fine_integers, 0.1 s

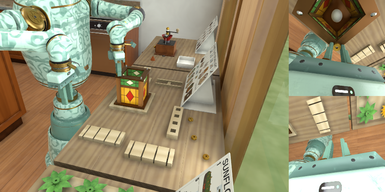R 299 -406 1043, 0 1 -100, 0 -100 -1, 24. L 358 -43 999, 2 0 -100, 54 -84 1, 24. Base. Camera 736 -993 1468, -21 83 -51, 97 26 3
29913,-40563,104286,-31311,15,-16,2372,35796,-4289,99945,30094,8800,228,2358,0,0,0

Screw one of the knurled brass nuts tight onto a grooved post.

29887,-40552,104305,-31315,16,-23,2372,35767,-4236,99904,31293,1394,193,0,0,-2,1
